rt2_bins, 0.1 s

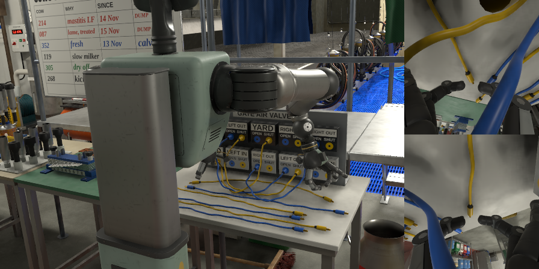R 591 -279 44, -10 -35 -93, 90 -44 7, 21, tips 0 -20 129, 23 102 129, 0 19 131, -23 103 129. L 542 216 42, 0 37 -93, -97 -22 -8, 21, tips 0 20 129, 23 -107 125, 0 -19 130, -23 -103 129. Base. Camera -843 -632 668, 83 49 -27, 50 -87 -6

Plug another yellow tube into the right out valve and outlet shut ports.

0 128 128 128 128 128 128 213 128 128 128 128 128 128 128 128 128 128 128 128 126 126 130 126 130 124 212 128 128 128 128 128 128 128 128 128 128 128 128 128 128 128
